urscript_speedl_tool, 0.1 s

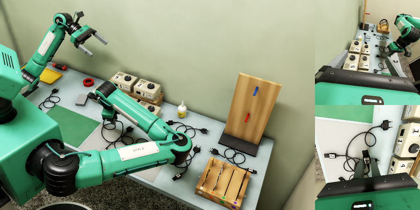R -179 969 961, 5 98 20, 20 -20 96, 19. L -268 741 1215, 79 46 -40, -46 2 -89, 110. Base. Camera 1069, 2 67 74, 100 -2 0

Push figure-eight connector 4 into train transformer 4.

speedl(in_tool([-0.042, 0.043, 0.014, 0.12, -0.06, 1.27]), a=5) # right
rq_move(255) # right
speedl(in_tool([0.000, 0.000, 0.000, 0.00, 0.00, 0.00]), a=5) # left
rq_move(0) # left
set_base([0.000, 0.000, 0.00])
